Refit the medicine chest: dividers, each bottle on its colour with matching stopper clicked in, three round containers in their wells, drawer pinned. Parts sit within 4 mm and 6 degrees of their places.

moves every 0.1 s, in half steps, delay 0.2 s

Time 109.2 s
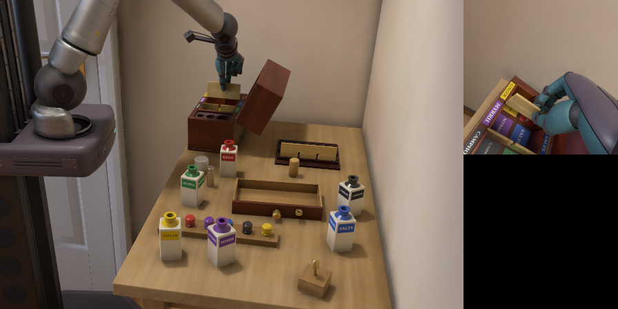C527 R499628620501600502516498599000t515539624i523553625m506552625r490543556l478542551e445523544

R496502498
R496506498
R496508498
R497508499
hold
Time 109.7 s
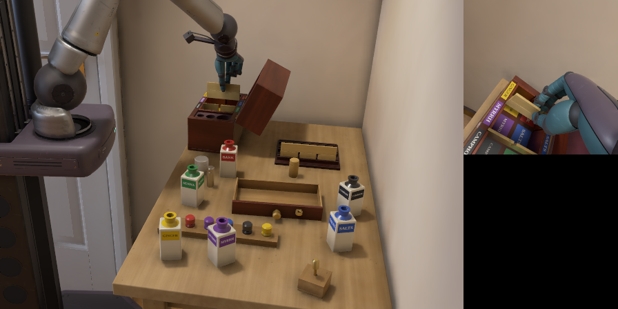C527 R498629620501600502516498599000t515539624i523553625m506552625r490543556l478542551e446524544

R497502499
hold
hold
hold
R498500497
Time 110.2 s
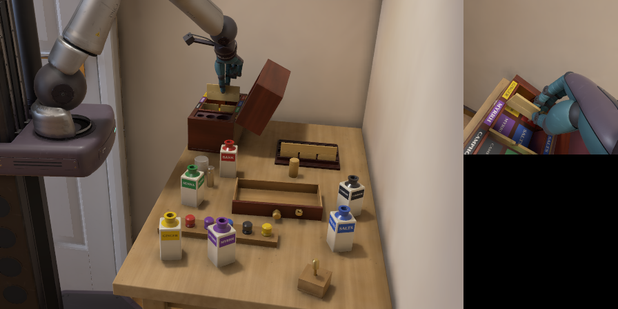C527 R498630621501600502516498599000t515539624i523553625m506552625r490543556l478542551e447524544

R498504497
R499510498
R499512498
R499512498
R498512497
R496512498
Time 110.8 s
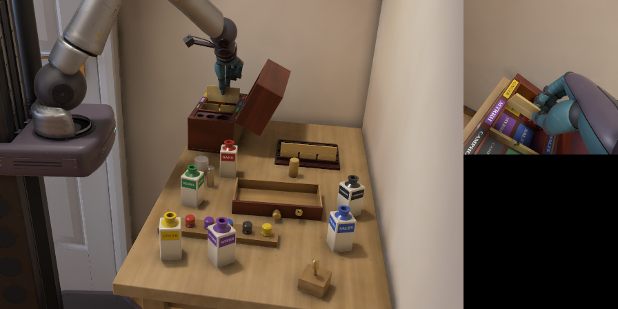C527 R499632621501600502516498599000t515539624i523553625m506552625r490543556l478542551e448525544

R499510498
R499510498
R499510498
R499512498
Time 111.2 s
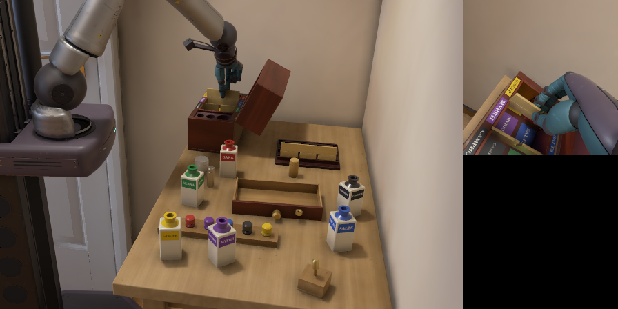C527 R498634621501600502516498599000t515539624i523553625m506552625r490543556l478542551e449526545

R499512498
R496512498
R496512498
R497510499
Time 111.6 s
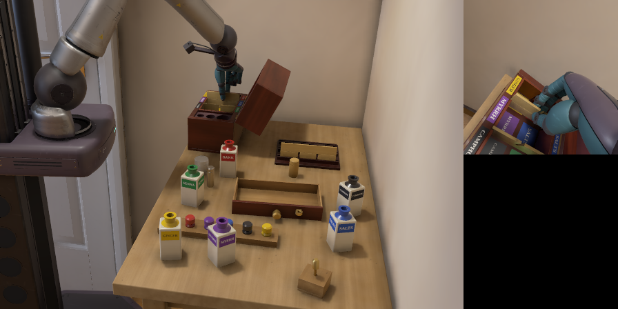C527 R499637621501600502516498599000t515539624i523553625m506552626r490543556l478542551e451527545

R499510498
R499510498
R498512497
R498512497
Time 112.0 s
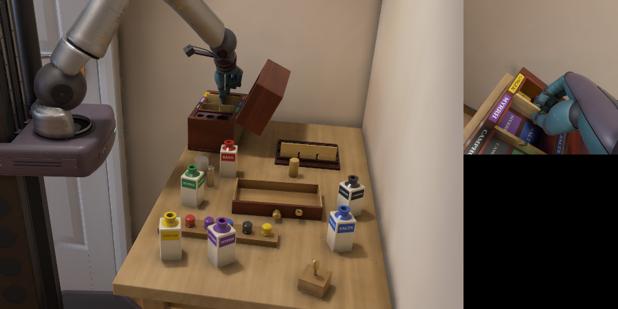C527 R499639621501600502516498599000t515539624i523553625m506552625r490543556l478542551e453528545

R499512498
R499510498
hold
hold
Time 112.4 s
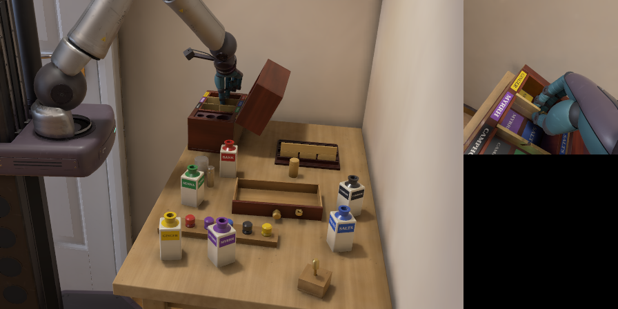C527 R498641620501600502516498599000t515539624i523553625m506552625r490543556l478542551e454529545

Rt500512496i499495498m500493496
Rt500505498i500498499m500497498
Rt500499500i500501500m500501500
Rt500497500i500503500m500503500
Rt500495500i500505500m500505500
Rt500494500i500507500m500509500r500499502l500499501
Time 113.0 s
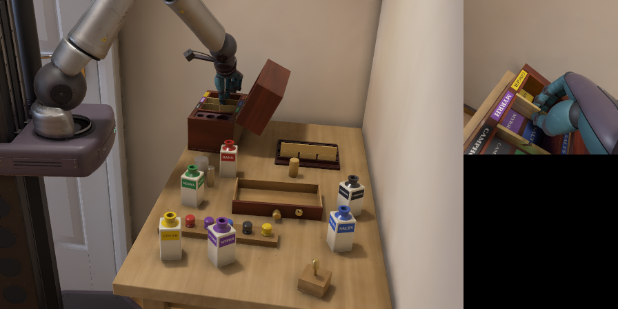C527 R499642621501600502516498599002t515537624i523554625m506554625r490543556l478542551e454529545

Rt500497500m500506500r500498506l501497503
Rr500499504l501498506
R497496499r500499507l501499504
R497484499l500500502
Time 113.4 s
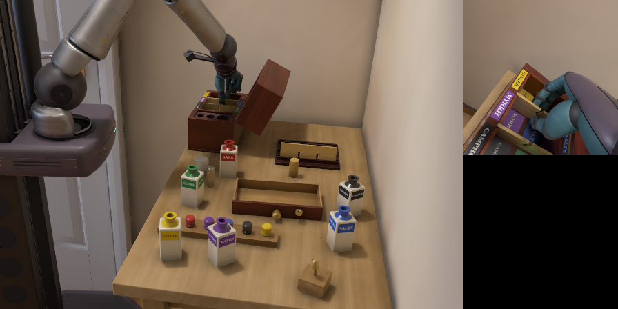C527 R499642620501600502516498599014t515532624i523561625m506561625r490541560l478540554e455529545

R499470498r500499505l500500502
R498470497r500500502
hold
Rr500500501l500500502
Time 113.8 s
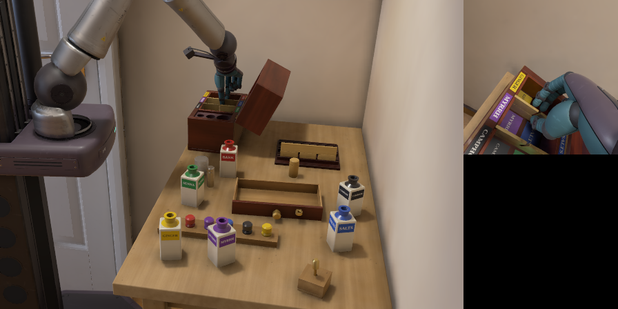C527 R499638621501600502516498599013t515532624i523561625m506561625r490540565l478540557e452527544

hold
hold
R499476498t500492500i500508500m500508500l501500501e480490506
R501452497
R502426496
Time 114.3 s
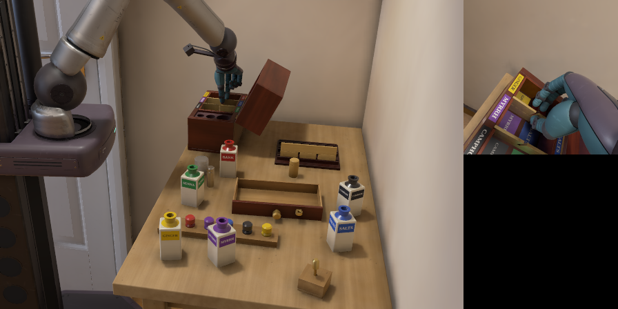C527 R498637620500600502516498599016t515531624i523563625m506562625r490540566l478540559e451527545

R506410491
R514396484
R524386475
R540388463
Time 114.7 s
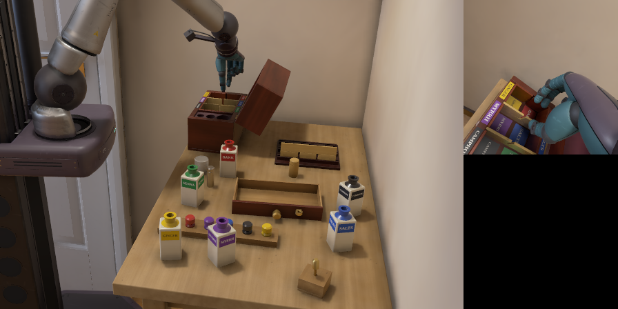C527 R500623619501600502516498599029t515525624i523569625m506569625r490540566l479540560e443522543

R555398449
R571418436
R582438424498500501500
R590460417
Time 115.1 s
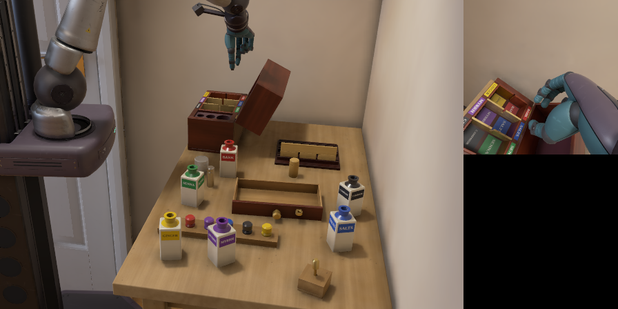C527 R509605612501600502516497599029t515525624i523569625m506569625r490540566l479540560e438519540

R593478415498498501500
R593494412
R593508412e560532490
R591520412
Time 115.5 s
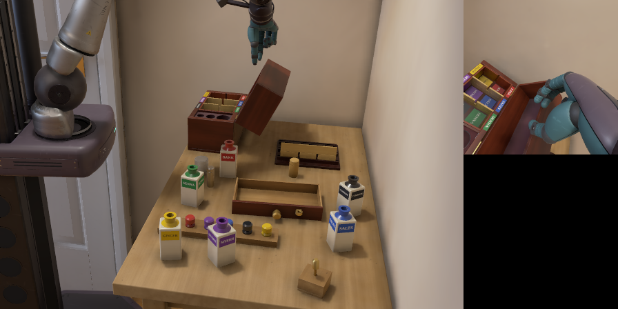C527 R525600598500600501515499599029t515525624i523569625m506569625r490540566l479540560e446523537

R589530413497500499500
R586542415
R582552417
R577568423500498500500
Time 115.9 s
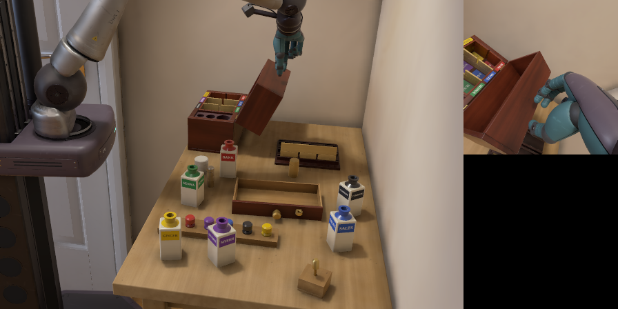C527 R541605582500600500515500599029t515525624i523569625m506569625r490540566l479540560e458530534

R568582431
R555598441
R544608453
R531614466
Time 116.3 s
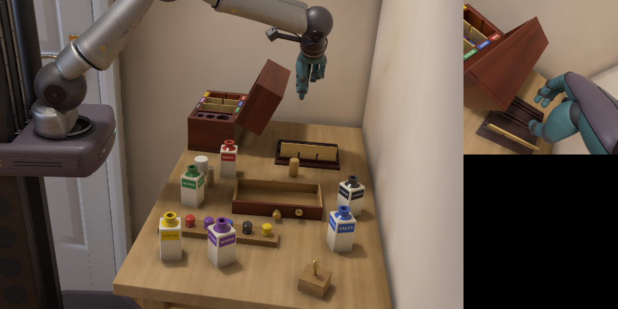C527 R554618570500600500514500599029t515525624i523569625m506569625r490540566l479540560e470541530

R521612477
R510600486
R505578492
R500548496
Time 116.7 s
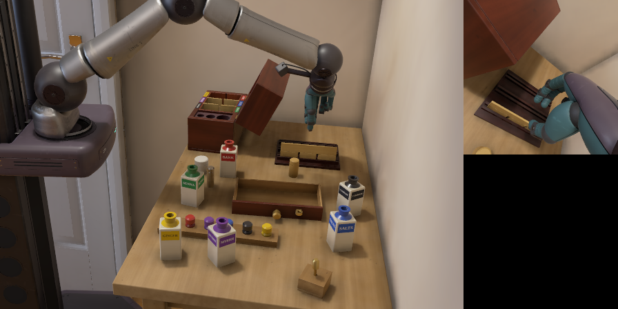C527 R558638565500600500514500599029t515525624i523569625m506569625r490540566l479540560e478551527

hold
hold
hold
hold
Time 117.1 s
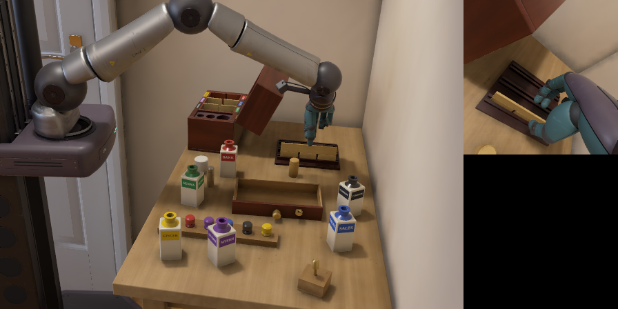C527 R559644565500600500514500599029t515525624i523569625m506569625r490540566l479540560e480554527

R497514499t500505500i500496500m500495500e505510508
R497530499
R497540499i500496500m500495500
R499538498t500504500i500495500m500495500
R499526498t500503500m500495500
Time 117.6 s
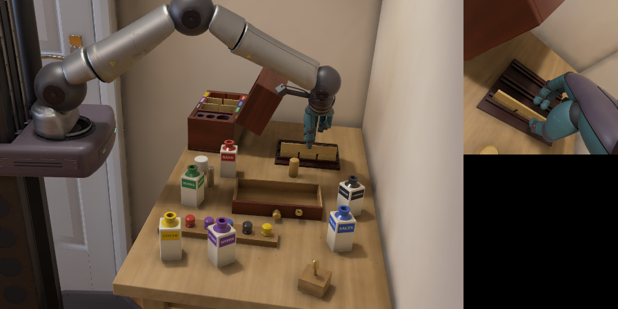C527 R559648565500600500514500599021t515529624i523565625m506564625r490540566l479540560e481556528

Rt500503500i500495500m500495500
Rt500503500i500495500m500495500
Rt500504500i500495500m500495500
Rt500504500i500495500m500495500
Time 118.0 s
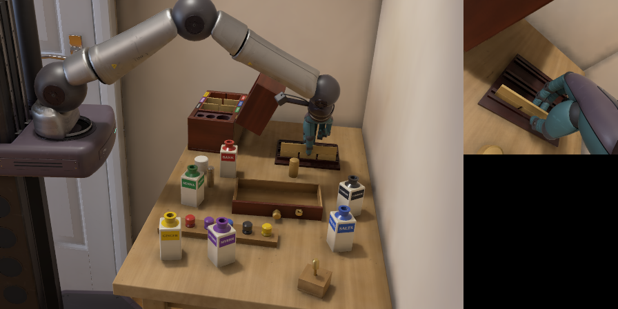C527 R559652565500600500514500599011t515532624i523560625m506558626r490540566l479540560e482558527

Rt500504500i500495500m500495500
Rt500504500i500495500m500495500
Rt500502500i500495500m500499500
Rt500506498i499498499m500497498r500500499l500500499
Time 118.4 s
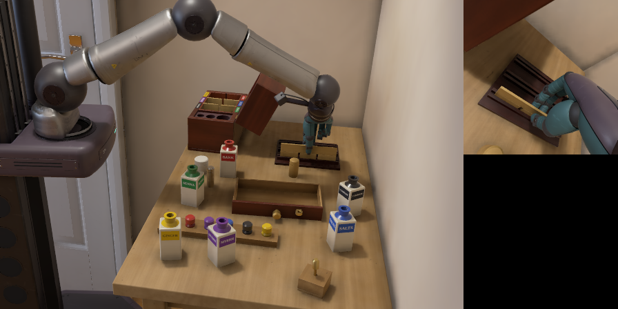C527 R559652565500600500514500599002t515536624i524554626m506553626r490540566l479540560e482558527

R499496498t501512495i499496497m500494496r500500497l500500497
R499488498t502517493i498494496m499492495
R497476499r500500497
R497468499i498493498m499491496r500500497l501501498
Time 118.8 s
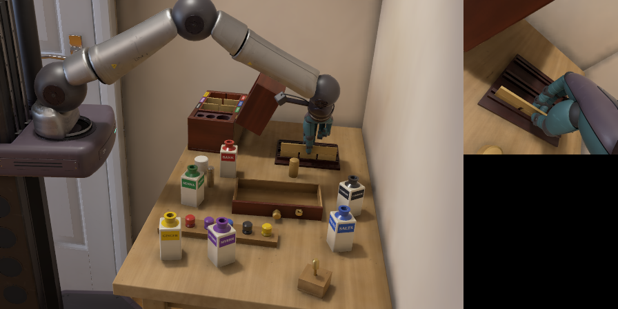C527 R559651565500600500514500599000t515538623i523553625m506553625r490540564l479540557e482557527

R496468498t502514495l501501498
Ri499491497r500500497l501501498
R499488498t501514495r500500497l500500498
hold
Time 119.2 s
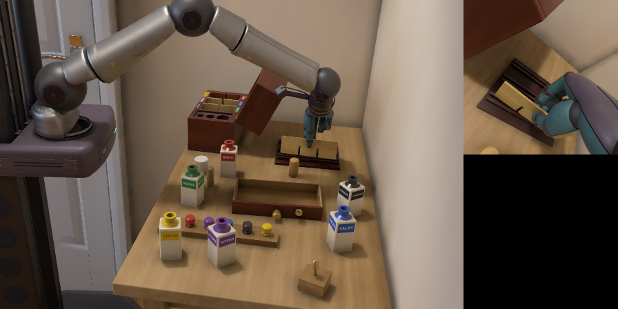C527 R559647565500600500514500599000t516539623i523553626m506552625r490540561l479541555e480555527

Rr500501497l500500498
hold
hold
R497474499i497493497r500501498l500501499
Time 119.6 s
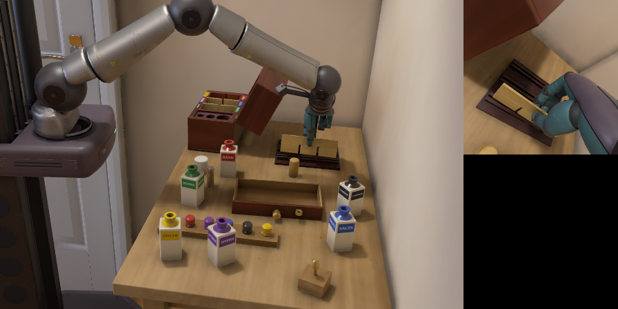C527 R559646565500600500514500599000t516538624i524552625m506552625r490541558l479541552e480555528

R499446503
R504412510499504498500
R507394519499506498500r499502499l500500499
R517384534500512500500
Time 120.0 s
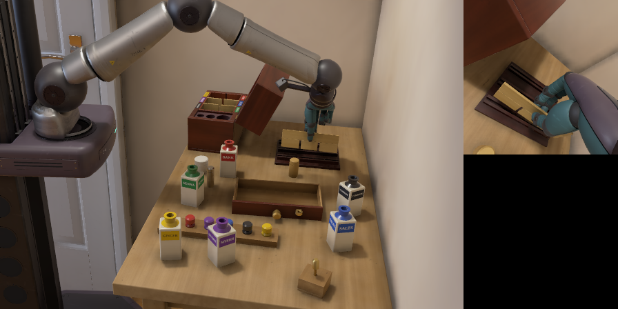C527 R559637566500600500515500599000t515538624i523553625m506552625r490542556l478542551e478552528

R525386550500516500500
R534398568500522500500
R541410583499526498500
R547428596499530498500
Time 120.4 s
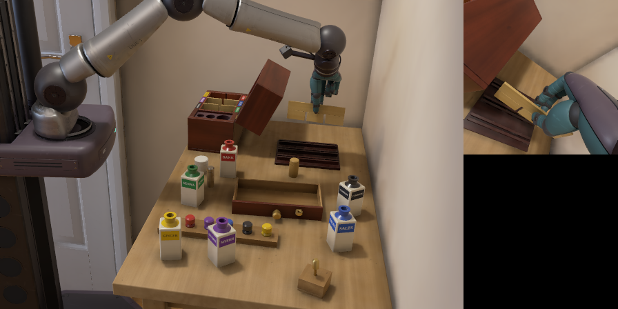C527 R563620574501600500523500597000t515538624i523553625m506552625r490543556l478541551e475548533

R548440602501534497500
R540448605500538496500
R526452600501540494500
R500454590501544494500
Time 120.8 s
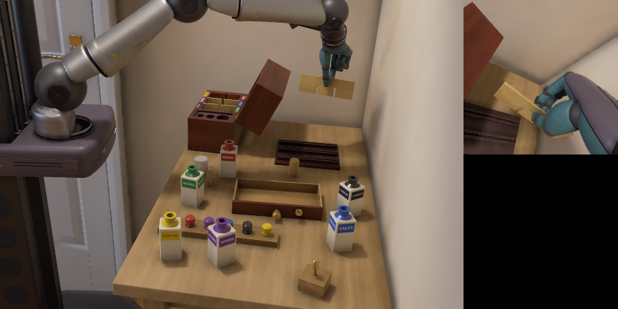C527 R572608591501600499542500591000t515538623i523553625m506552625r489543556l478541551e477552544

R477456576501544494500e447456562
R455460559500546496500e426434559
R439464546500546496500e413426553
R424466537501546494500e400422544
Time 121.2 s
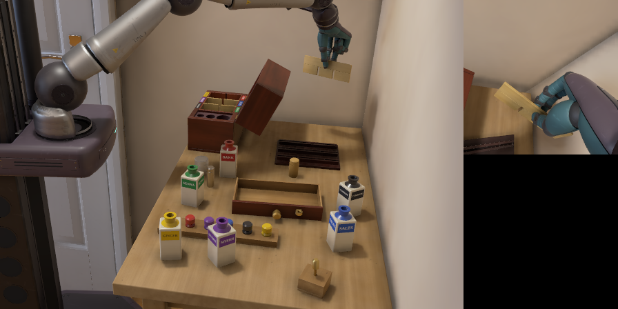C527 R570601606503600498564499577000t515538623i523553625m506552625r489543556l478541551e469546555

R411466528501544494500e390426539
R399466519502544496500e380430536
R392468512502546496500
R384470507502546496500
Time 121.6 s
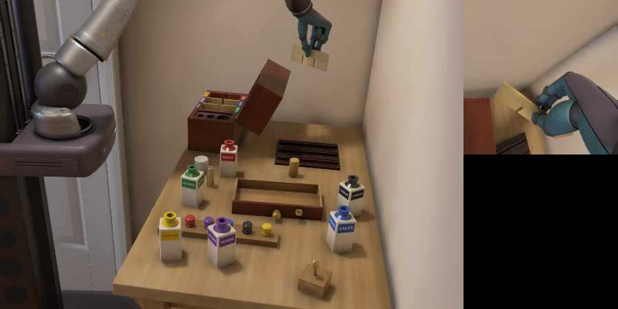C527 R556596612505600498582497557000t515538623i523553625m506552625r489543556l478541551e450533562

R379474503502546496500
R375478501502544496500
R372486500501544497500
R372500500501546497500
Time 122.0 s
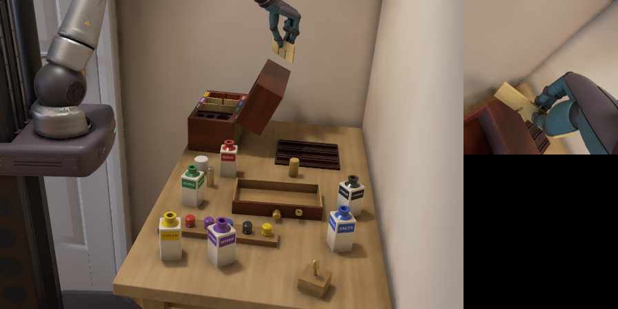C527 R536591613507600498595494532000t515538623i523553625m506552625r489543556l478541551e428524566

R372516500501546497500
R379540499500542496500t500514495m500492495e392506524
R388560500500540496500
R406584501501532497500
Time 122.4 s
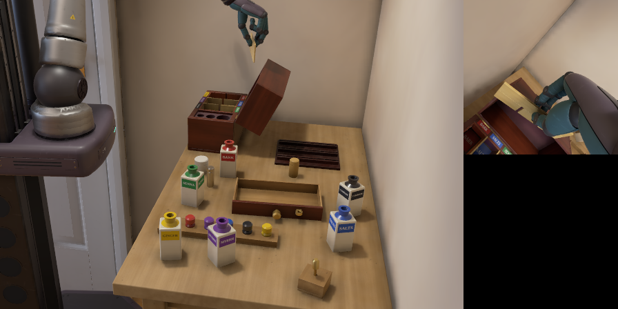C527 R514594614509600498599491506000t515538624i523553625m506552625r489543556l478541551e408521568

R426598499501526497500
R448598497502518499500
R467590497500512500500
R482578497500506500500
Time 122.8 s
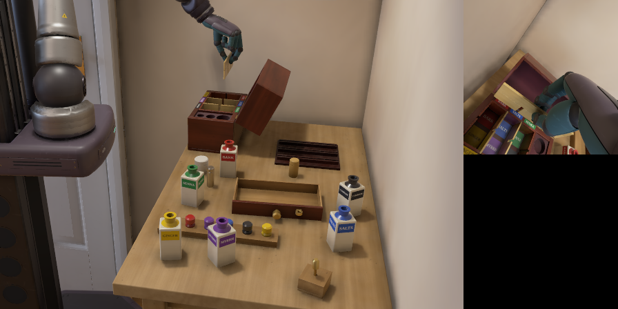C527 R500610614510599497599490489000t515538624i523553625m507552625r489543556l478541551e396527576

R489570498500504500500
R495562496
R498554497
R499536498
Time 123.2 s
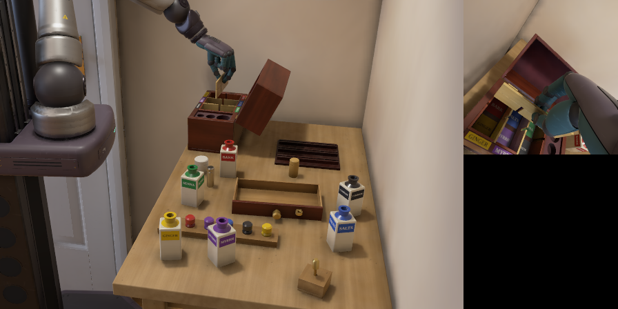C527 R498623614510599496598489485000t515538624i523553625m507552625r489543556l478541551e395532583

hold
R499504498
hold
hold
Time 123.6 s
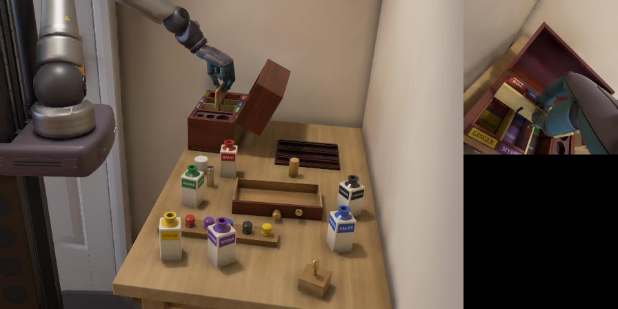C527 R498627614510599497598490485000t515538624i523553625m507552625r489543556l478541551e395534585

hold
R498502497503496501500
R498504497506494501500
R498504497506494501500
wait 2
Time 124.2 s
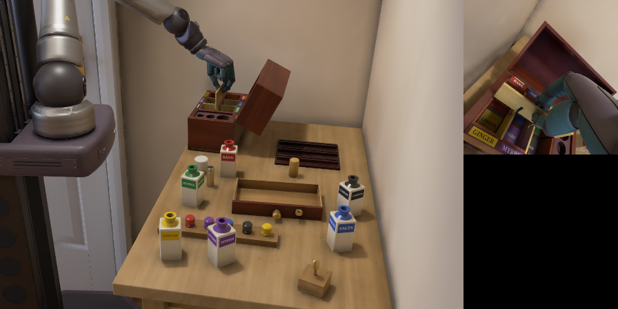C527 R497628614510600499599490487000t515538624i523553625m507552625r489543556l478541551e396533584

R499498498
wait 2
R501502497
R501504497
R501508497
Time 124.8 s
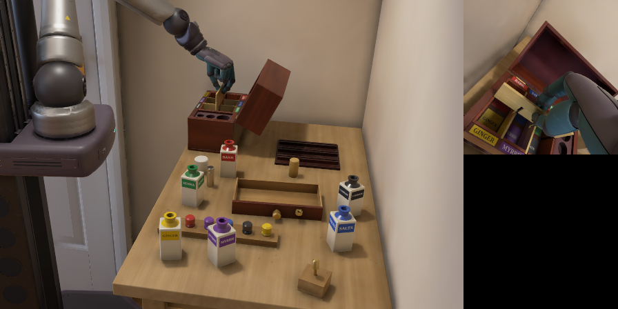C527 R497628614509600499599491488000t515538624i523553625m507552625r489543556l478541551e396533584

R499506498
R499504498
hold
hold
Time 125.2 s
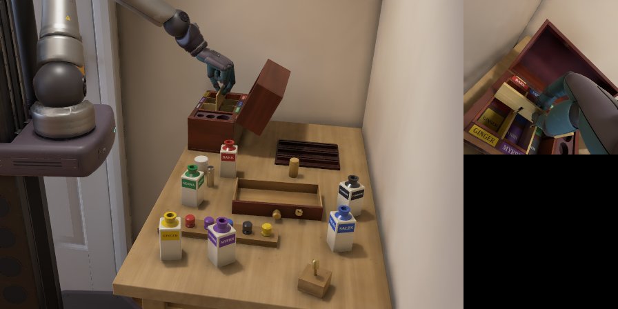C527 R498630614509600499599491488000t515538624i523553625m507552625r489543556l478541551e396533585

hold
hold
R499502498
R499506498
R499510498
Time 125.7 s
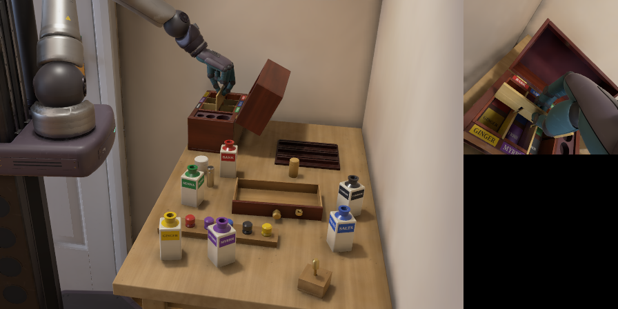C527 R498630614509600499599491488000t515538624i523553625m507552625r489543556l478541551e396533585

R499512498
R498512497
R498512497
R499512498
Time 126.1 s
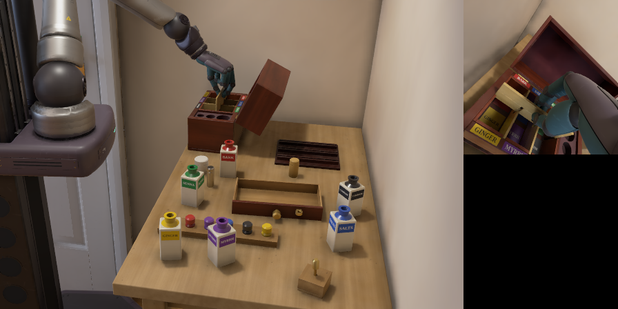C527 R498632614509600499599491488000t515538624i523553625m507552625r489543556l478541551e397534586

R499512498
R499512498
R499512498
R499512498
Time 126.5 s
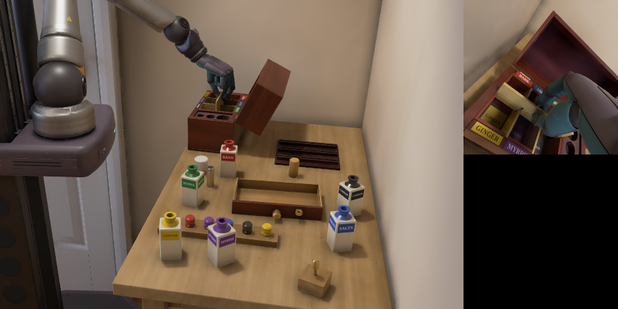C527 R497635614509600499599491488000t515538624i523553625m507552625r489543556l478541551e397536587

R501512497
R500512496
R500512496
R499512498
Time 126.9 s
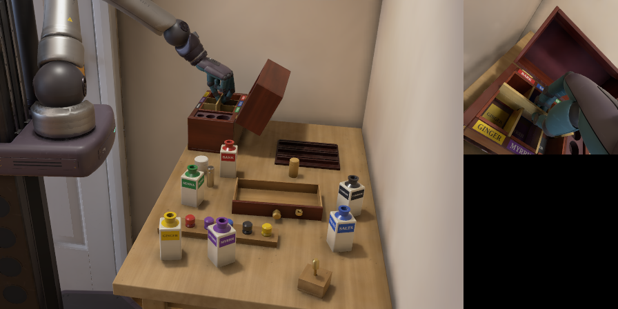C527 R498637614509600499599491488000t515538624i523553625m507552625r489543556l478541551e397537589

R499512498
R499512498
R499512498
R499512498
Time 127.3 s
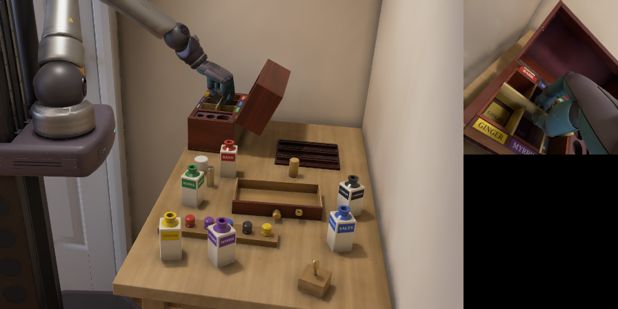C527 R498639614509600499599491488000t515538624i523553625m507552625r489543556l478541551e398538590

R499512498
R499510498
R499506498
hold
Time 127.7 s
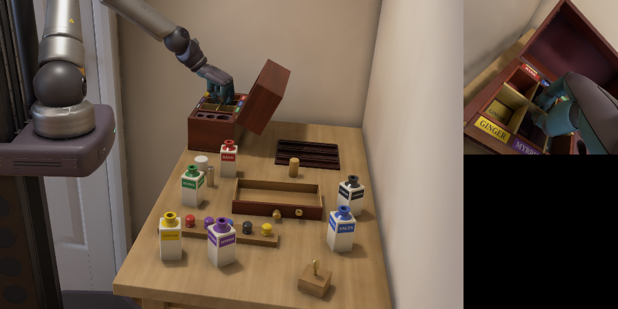C527 R498641614509600499599490488000t515538624i523553625m507551625r489543556l478541551e398540592

hold
R499498498
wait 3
Rt501510497i500495498m499494497
Rt500503499i500499499m500498499
Rt500499500i500501500m500501500
Rt500497500i499503500m500503500
Rt500495500i500505500m500505500
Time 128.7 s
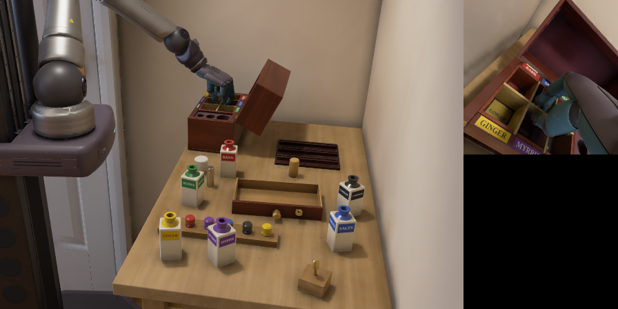C527 R498641614509600499599491488001t516537624i523554625m507552625r489543556l478541551e398539591

Ri499504500
Rt500499500i500504500m500506500r500498502l500499502
Ri500503500r500499504l500499503
R499496498i501502500m499503500r500498507l501498506
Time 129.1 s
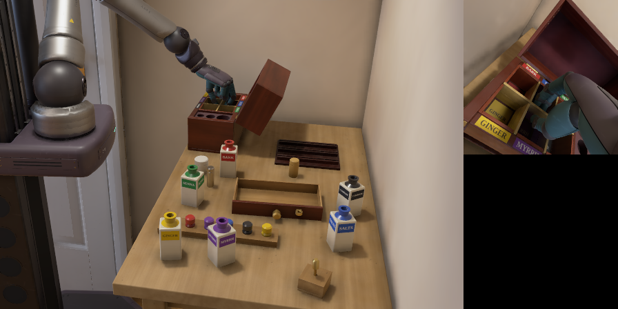C527 R498641614509600499599491488010t515533624i522559625m507558625r490543556l478541551e398539591

R499484498t500500501l501500504
R499474498r500500504l501500502
R499476498r500500502l500500502
Rr500500502
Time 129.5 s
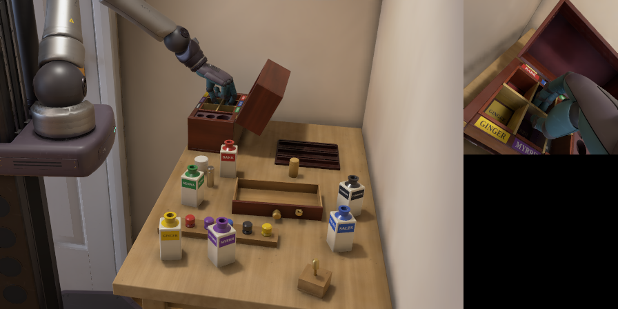C527 R498639614509600500599491488012t515533625i523560625m506561625r490541563l478540556e398538590

hold
R499498498r500500502l501500501
Rr500499501l501500501
Rt500499499i500501500m500501500r500499501
R495486496t500489499i500511500m500511500l500500501
R489468498501502502500t500489500
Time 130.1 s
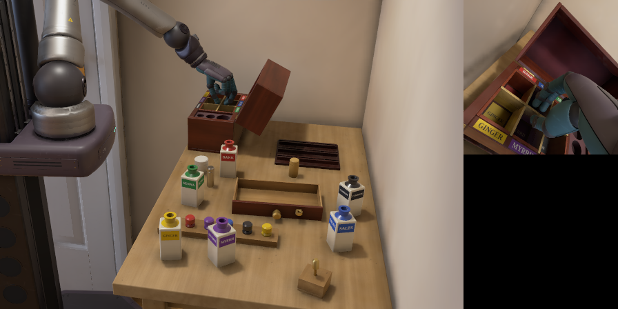C527 R497638614509600499599491488012t515533625i523560625m506561625r490541566l479540559e397538589

R463456502502506506500
R433460510501510513500
R420480515500510514500
R433506514500510512500
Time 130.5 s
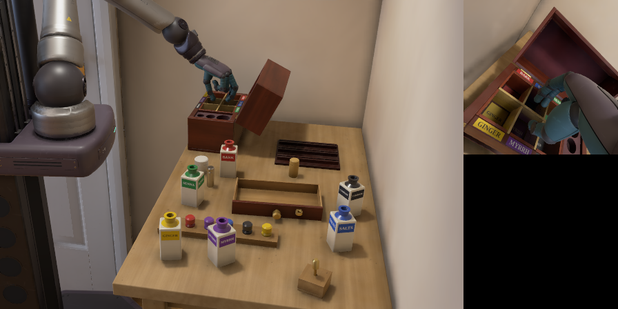C527 R492632615506600500599494485033t515523625i523571625m506571625r490540566l478540559e394533584

R460518509500506507500
R481514503
R494506499
hold
